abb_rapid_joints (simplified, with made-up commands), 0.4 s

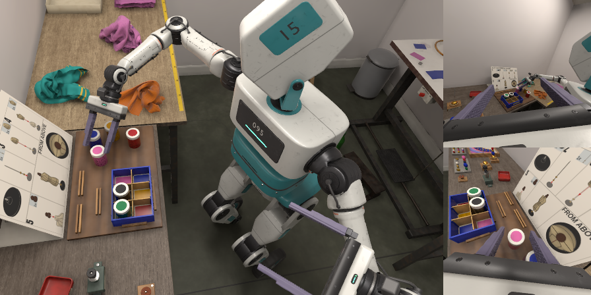R joints 94 85 -103 104 -72 39 -28, 532 -366 103, 58 42 -70, 58 -81 0, 70. L joints 18 55 42 113 -48 86 0, 352 295 424, 39 -92 -7, -83 -39 40, 128. Torso joints 306. Base. Camera 646 393 1042, -42 -45 -79, -81 57 10
T_ROB_R: MoveAbsJ [94.2,85.5,-102.8,103.8,-72.1,39.0,-27.6], v10, fine, tool0;
T_ROB_R: g_MoveTo 70.3;
T_ROB_L: MoveAbsJ [18.3,54.7,42.1,112.9,-48.3,86.2,-0.1], v10, fine, tool0;
T_ROB_L: g_MoveTo 128.0;
Set_torso [305.8];
Set_base [0.0,0.0,0.0];

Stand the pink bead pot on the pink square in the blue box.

T_ROB_R: MoveAbsJ [92.8,85.1,-103.4,103.4,-71.8,37.2,-28.6], v30, fine, tool0;
Set_base [-0.2,0.0,0.0];
